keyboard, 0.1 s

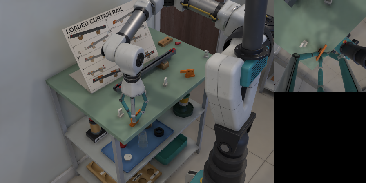R -44 833 791, 0 100 0, 84 0 -54, 3, tips 0 -11 199, 4 4 199, -5 4 199. Camera 864, -3 66 75, 100 4 0

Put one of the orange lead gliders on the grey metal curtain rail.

> a1 r3 w1 z3
